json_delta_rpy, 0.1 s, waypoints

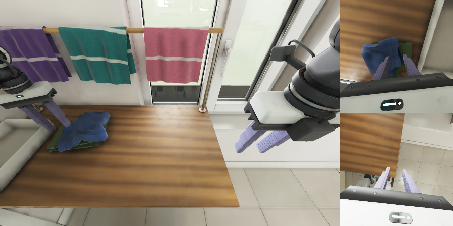R 333 -201 193, 17 0 -98, 0 -100 0, 46. L 489 430 103, 2 -8 -100, -26 96 -9, 50. Base. Head 0 42. Camera 154 0 467, 74 0 -67, 0 -100 0

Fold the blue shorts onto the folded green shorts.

{"right": {"position": {"x": -0.4, "y": 0.1, "z": -0.4}, "rotation": {"roll": 0.3, "pitch": 0.5, "yaw": -0.1}}, "left": {"position": {"x": -4.0, "y": 3.0, "z": -21.0}}, "base": {"forward": -0.2, "left": 0.0, "turn_left": 0.0}, "head": {"pan": -0.1, "tilt": -0.1}}
